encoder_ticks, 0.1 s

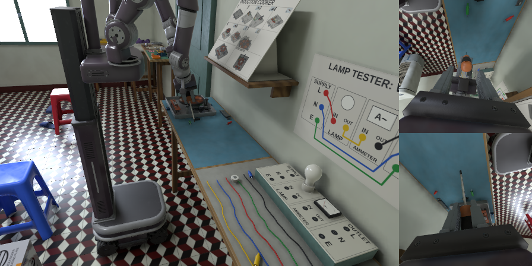R joints 21 32 27 131 128 31 127, 336 -197 193, 30 32 -90, -95 18 -25, 26. L joints -42 6 39 108 84 16 -143, 318 -120 306, 13 -48 -87, 95 -20 25, 54. Torso joints 876. Base. Camera 40 -1217 603, 29 82 -49, 95 -31 5
2291,2407,2361,3539,3500,2403,3492,26,1574,2117,2487,3280,2998,2228,418,54,876,0,0,2048

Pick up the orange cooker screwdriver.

2295,2408,2359,3539,3495,2403,3493,16,1572,2120,2484,3279,2997,2227,421,54,876,0,45,2048
